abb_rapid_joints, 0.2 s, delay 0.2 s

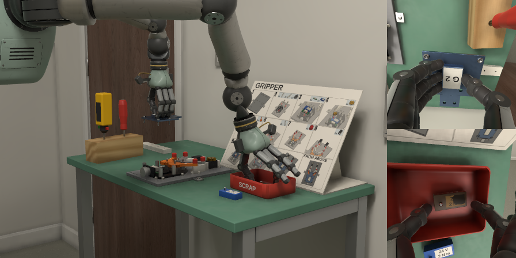R joints 94 44 -126 88 -56 -14 -139, 595 -379 32, 21 -22 -95, 3 -97 23, 64, tips 0 -42 145, 23 98 132, 0 40 147, -23 97 133. L joints 104 14 -127 65 -64 26 49, 658 168 152, -1 0 -100, 5 100 0, 29, tips 0 25 145, 23 -21 147, 0 -22 146, -23 -22 146. Torso joints 774. Base. Camera -473 -1365 414, 63 76 -17, 77 -64 0
T_ROB_R: MoveAbsJ [93.5,43.6,-126.0,87.5,-56.4,-14.0,-138.6], vmax, fine, tool0;
T_ROB_R: g_MoveTo 64.0;
T_ROB_R: Set_thumb [0.0,-42.0,145.0];
T_ROB_R: Set_index [23.0,98.1,132.5];
T_ROB_R: Set_middle [0.0,39.7,146.7];
T_ROB_R: Set_ring [-23.0,97.3,133.1];
T_ROB_L: MoveAbsJ [104.0,14.1,-127.3,64.7,-64.4,26.4,49.3], vmax, fine, tool0;
T_ROB_L: g_MoveTo 28.7;
T_ROB_L: Set_thumb [0.0,24.9,144.8];
T_ROB_L: Set_index [23.0,-21.3,146.7];
T_ROB_L: Set_middle [0.0,-21.6,146.5];
T_ROB_L: Set_ring [-23.0,-21.6,146.5];
Set_torso [774.0];
Set_base [0.0,0.0,0.0];

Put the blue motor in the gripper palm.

T_ROB_R: MoveAbsJ [95.5,44.5,-125.5,89.1,-58.4,-13.6,-138.2], vmax, fine, tool0;
T_ROB_R: g_MoveTo 63.8;
T_ROB_R: Set_thumb [0.0,-41.8,144.9];
T_ROB_R: Set_index [23.0,101.6,129.6];
T_ROB_R: Set_middle [0.0,39.8,146.7];
T_ROB_R: Set_ring [-23.0,101.5,130.3];
T_ROB_L: MoveAbsJ [104.0,14.2,-127.2,64.8,-64.4,26.3,49.4], vmax, fine, tool0;
T_ROB_L: g_MoveTo 13.9;
T_ROB_L: Set_thumb [0.0,8.4,138.7];
T_ROB_L: Set_index [23.0,-11.9,143.4];
T_ROB_L: Set_middle [0.0,-13.4,144.1];
T_ROB_L: Set_ring [-23.0,-11.6,143.5];
Set_base [-0.1,0.0,0.0];
